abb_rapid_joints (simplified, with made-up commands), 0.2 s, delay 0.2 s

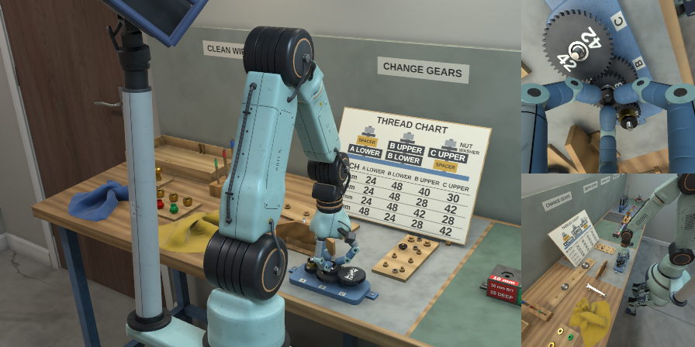R joints -5 11 135 -2 27 -114, 317 27 55, 0 0 -100, -50 87 0, 16, tips 0 -16 133, 14 7 133, -14 8 133. Torso joints 287. Base. Camera -774 -639 863, 72 56 -40, 59 -80 -7
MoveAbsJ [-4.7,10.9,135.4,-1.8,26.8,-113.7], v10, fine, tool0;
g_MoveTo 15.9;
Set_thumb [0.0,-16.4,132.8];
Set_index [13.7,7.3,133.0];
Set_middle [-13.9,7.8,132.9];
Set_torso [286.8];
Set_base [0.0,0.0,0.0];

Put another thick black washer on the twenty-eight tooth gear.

MoveAbsJ [-4.7,11.8,135.6,-1.8,25.6,-113.6], v20, fine, tool0;
g_MoveTo 0.9;
Set_thumb [0.0,-14.4,131.3];
Set_index [10.7,5.8,131.0];
Set_middle [-10.9,6.3,130.9];
Set_base [0.1,0.0,0.0];
